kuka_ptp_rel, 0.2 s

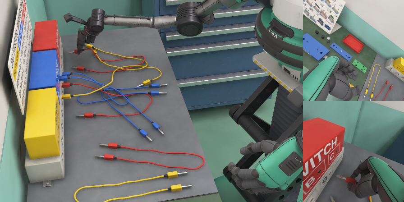R joints 28 36 13 61 -8 -68 90, 500 -680 57, 36 -9 -93, -24 -97 1, 1, tips 15 37 124, 15 61 125, 7 45 63, -10 43 56, -22 42 51. L joints 53 112 -52 127 119 -35 63, 422 304 318, 14 -81 -57, -81 -42 40, 25, tips 15 -26 124, 21 -67 126, 4 -67 125, -12 -68 122, -27 -69 109. Torso joints 271. Base. Camera 804 769 939, -30 -72 -62, -91 41 -3

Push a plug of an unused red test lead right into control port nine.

R: PTP_REL {A1 0.21, A2 -0.23, A3 -0.16, A4 -1.21, A5 -0.34, A6 1.06, A7 0.36}
R: GRIP(0.0)
L: GRIP(25.6)
